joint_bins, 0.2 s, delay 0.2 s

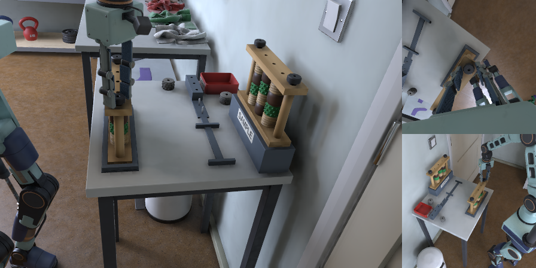R joints 11 23 8 112 -4 46 -163, 472 -34 190, 0 0 -100, -31 -95 0, 39. Torso joints 416. Camera 726 -631 541, -9 82 -57, 98 19 11

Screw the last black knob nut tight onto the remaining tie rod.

128 128 128 128 128 128 128 37 128
